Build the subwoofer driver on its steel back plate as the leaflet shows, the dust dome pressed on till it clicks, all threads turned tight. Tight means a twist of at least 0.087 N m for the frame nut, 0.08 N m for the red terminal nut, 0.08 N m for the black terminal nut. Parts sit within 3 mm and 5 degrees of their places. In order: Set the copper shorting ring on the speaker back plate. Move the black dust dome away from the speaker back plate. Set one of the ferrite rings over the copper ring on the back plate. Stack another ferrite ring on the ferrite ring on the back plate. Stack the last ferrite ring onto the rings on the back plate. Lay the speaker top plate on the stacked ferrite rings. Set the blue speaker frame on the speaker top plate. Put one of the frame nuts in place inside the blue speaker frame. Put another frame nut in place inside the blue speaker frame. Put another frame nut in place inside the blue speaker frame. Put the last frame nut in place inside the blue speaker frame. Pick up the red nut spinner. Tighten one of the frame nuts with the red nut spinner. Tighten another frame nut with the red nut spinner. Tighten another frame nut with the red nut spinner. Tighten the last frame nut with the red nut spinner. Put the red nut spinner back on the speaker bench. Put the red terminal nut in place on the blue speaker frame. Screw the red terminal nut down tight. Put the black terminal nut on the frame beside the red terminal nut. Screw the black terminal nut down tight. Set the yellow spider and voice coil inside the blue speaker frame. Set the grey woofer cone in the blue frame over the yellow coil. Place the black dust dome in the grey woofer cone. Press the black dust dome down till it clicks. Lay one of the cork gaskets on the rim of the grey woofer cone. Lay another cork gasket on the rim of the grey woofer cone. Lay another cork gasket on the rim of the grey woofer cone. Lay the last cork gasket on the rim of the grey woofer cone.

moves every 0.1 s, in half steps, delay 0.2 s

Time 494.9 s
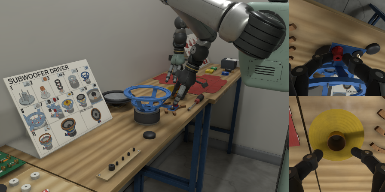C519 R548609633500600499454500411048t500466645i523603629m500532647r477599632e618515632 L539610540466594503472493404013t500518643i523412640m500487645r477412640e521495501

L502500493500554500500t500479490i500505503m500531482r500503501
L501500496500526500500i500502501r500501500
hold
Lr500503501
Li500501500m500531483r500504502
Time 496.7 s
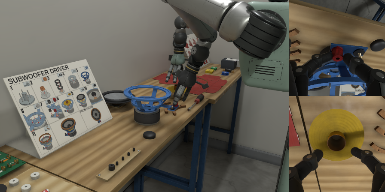C519 R548609633500600499454500411048t500466645i523603629m500532647r477599632e618514632 L539610541466594500482493402017t500520644i523418644m500485646r477419644e522496502

Lt500496498
L501498497500500500500t500495498m500505498
hold
Lm500506498
Lt500495499i500482487m500509497r500481487
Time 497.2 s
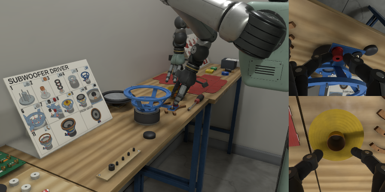C519 R548609632500600499454500411048t500466645i523603629m500532647r477599632e618514632 L539610540466594497489493401017t500519644i523418644m500485645r477419644e523496503

L501498496502500499500t500491497i500488492m500516494r500487492
Li500498498r500497498
Lt500490497i500507504r500506504
L501498496500518500500
L500498494500544500500i500507504r500507504
